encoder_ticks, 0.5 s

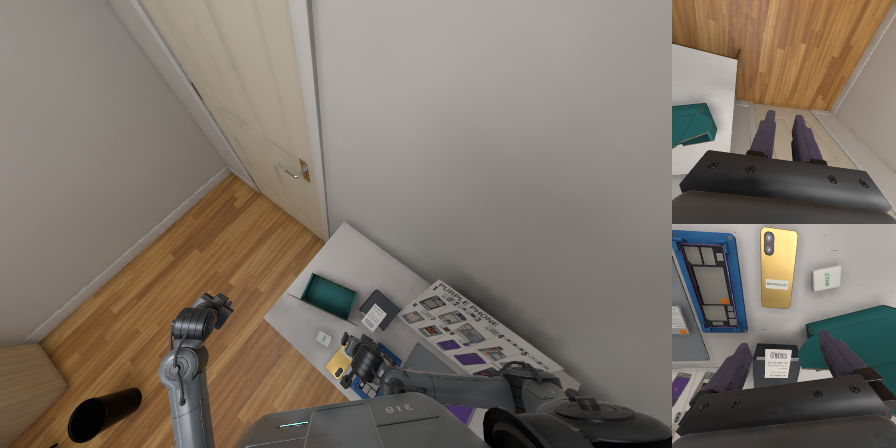R joints -8 32 -81 111 34 -75 83, 101 -72 986, 9 1 -100, 55 84 5, 94. L joints -34 1 18 129 -24 -77 -29, 284 349 1104, 28 16 -95, 60 74 30, 26. Torso joints 756. Base. Head -7 69. Camera 215 -7 1863, 36 -4 -93, -12 -99 0
1954,2412,1126,3312,2430,1198,2991,94,1659,2056,2248,3514,1778,1171,1720,26,756,0,0,2048,1969,2830

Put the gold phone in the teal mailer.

1838,2210,1250,3011,2372,1342,3097,94,1719,1943,2418,3502,1584,1177,1709,26,757,0,0,2048,1969,2830
